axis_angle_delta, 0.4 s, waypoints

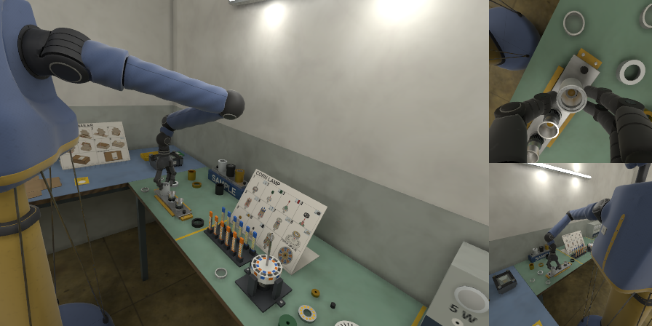R 448 -446 80, 0 -1 -100, 90 -44 0, 43, tips 0 -33 176, 15 32 178, -15 32 178. Base. Camera -833 -720 730, 93 -12 -36, -9 -99 10

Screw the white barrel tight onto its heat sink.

position: 0.0 0.1 -0.1; rotation: 0.39 0.20 0.90 0.3; gripper: 5.3; thumb: 0.0 -0.6 0.0; index: 0.0 0.4 0.0; middle: 0.0 0.4 0.0
base: 0.0 0.0 0.0
